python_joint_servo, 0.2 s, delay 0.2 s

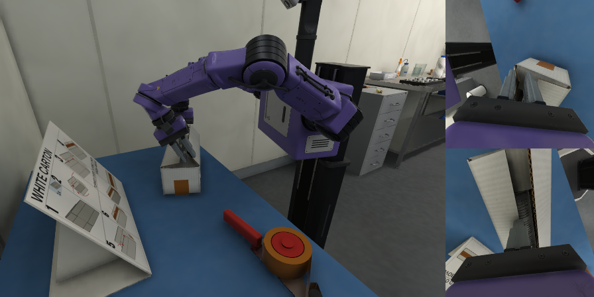R joints 109 29 77 98 -42 -102 18, 481 -62 132, 0 0 -100, -99 15 0, 0. L joints 125 10 43 76 9 -112 -22, 473 96 144, -47 6 -88, 88 -10 -47, 22. Torso joints 649. Base. Camera 530 757 473, -23 -88 -42, -97 24 1
right.servo_j([1.899, 0.499, 1.351, 1.716, -0.742, -1.775, 0.306])
right.gripper.move(0.000)
left.servo_j([2.190, 0.177, 0.747, 1.332, 0.154, -1.950, -0.386])
left.gripper.move(0.022)
torso.move(0.649)
base.move(0.000, 0.000, 0.000)

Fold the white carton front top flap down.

right.servo_j([1.962, 0.481, 1.388, 1.624, -0.627, -1.892, 0.284])
left.servo_j([2.229, 0.171, 0.757, 1.298, 0.226, -2.043, -0.358])
left.gripper.move(0.017)
